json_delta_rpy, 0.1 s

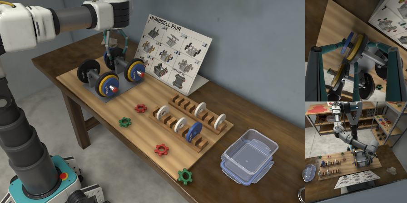R 598 81 128, 0 0 -100, 0 -100 0, 86, tips 0 -51 200, 42 24 200, -42 25 200. Base. Camera -70 -881 797, 53 53 -66, 71 -71 0

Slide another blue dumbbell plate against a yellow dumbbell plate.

{"arm": {"position": {"x": -1.2, "y": -6.8, "z": 0.2}}}
